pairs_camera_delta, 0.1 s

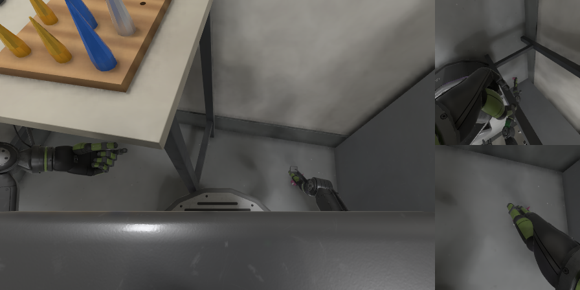R 323 208 902, -42 59 69, 52 -47 72, 30, tips 55 104 74, 27 144 97, 5 154 101, -18 141 102, -39 123 85. L -268 9 527, 98 -19 4, -2 -28 -96, 22, tips 15 -21 124, 15 -73 125, 6 -44 74, -10 -41 66, -21 -39 60. Base. Head 0 64. Camera 955, 0 -44 -90

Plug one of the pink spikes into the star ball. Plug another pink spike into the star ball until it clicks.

R: position x=-6 y=+11 z=-6 rotation rx=-0.9 ry=-1.3 rz=+0.6 grip=-1 thumb thumb_x=+0 thumb_y=+0 thumb_z=+0 index index_x=+0 index_y=+0 index_z=+0 middle middle_x=-1 middle_y=-1 middle_z=+1 ring ring_x=+1 ring_y=+2 ring_z=-2 little little_x=+0 little_y=+0 little_z=+0 | L: position x=+0 y=+0 z=+0 thumb thumb_x=+0 thumb_y=+0 thumb_z=+0 index index_x=+0 index_y=+0 index_z=+0 middle middle_x=+0 middle_y=+0 middle_z=+0 ring ring_x=+0 ring_y=+0 ring_z=+0 little little_x=+0 little_y=+0 little_z=+0 | base forward=+0 left=+0 turn_left=+0.0
